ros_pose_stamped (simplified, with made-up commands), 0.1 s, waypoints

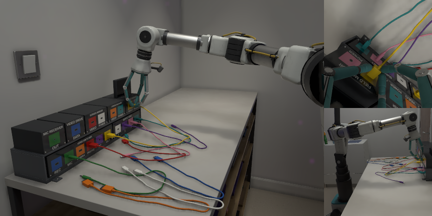R 727 -419 127, 26 -1 -97, -16 98 -5, 17, tips 0 -20 199, 11 7 198, -2 11 197. Base. Camera 199 548 393, 37 -89 -25, -93 -38 -1
pose: {position: {x: 0.7274, y: -0.4193, z: 0.1270}, orientation: {x: -0.085, y: 0.988, z: -0.016, w: 0.130}}
gripper: {position: 0.0169}
thumb: {thumb_x: 0.0000, thumb_y: -0.0202, thumb_z: 0.1993}
index: {index_x: 0.0111, index_y: 0.0068, index_z: 0.1977}
middle: {middle_x: -0.0020, middle_y: 0.0112, middle_z: 0.1971}
base: {forward: 0.0000, left: 0.0000, turn_left: 0.000}

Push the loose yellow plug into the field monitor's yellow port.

pose: {position: {x: 0.7013, y: -0.4083, z: 0.1470}, orientation: {x: -0.089, y: 0.987, z: -0.016, w: 0.134}}
gripper: {position: 0.0193}
thumb: {thumb_x: 0.0000, thumb_y: -0.0195, thumb_z: 0.1985}
index: {index_x: 0.0131, index_y: 0.0078, index_z: 0.1977}
middle: {middle_x: -0.0050, middle_y: 0.0122, middle_z: 0.1971}
base: {forward: -0.0001, left: 0.0004, turn_left: -0.001}
